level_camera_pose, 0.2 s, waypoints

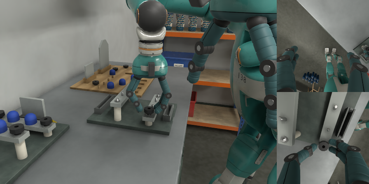R 31 263 563, 0 100 1, 100 0 5, 30, tips 0 -24 145, 12 23 146, -12 23 146. L 121 104 280, 0 100 0, -42 0 91, 126, tips 0 75 145, 12 -74 147, -12 -74 147. Base. Camera 1180, 1 36 93, 100 -2 0
R508566391500600501600500505030t500500500i500500500m500500500 L530526320500600500458500591126t500500500i500500500m500500500 B500500500

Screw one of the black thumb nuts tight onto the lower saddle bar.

R508565390500600501587500550030
